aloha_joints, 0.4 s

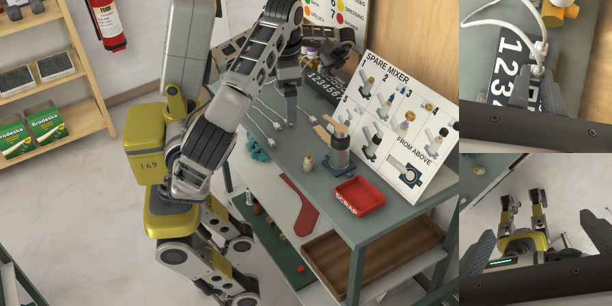R joints 163 32 -116 87 -31 112 -127, 300 -163 460, 0 0 -100, 0 -100 0, 110. L joints 96 37 -123 42 -92 89 -63, 534 504 69, -21 46 -86, 91 41 0, 15. Torso joints 403. Base. Camera 203 -975 1085, -4 73 -68, 99 -5 -12
[1.684, 0.650, -2.144, 0.726, -1.600, 1.549, -1.094, 0.13, 2.848, 0.555, -2.018, 1.518, -0.542, 1.952, -2.223, 1.00, 0.403, 0.000, 0.000, 0.000]

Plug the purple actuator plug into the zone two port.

[1.658, 0.639, -2.140, 0.701, -1.595, 1.531, -1.101, 0.00, 2.845, 0.550, -2.018, 1.513, -0.542, 1.952, -2.224, 1.00, 0.403, 0.000, 0.000, 0.000]
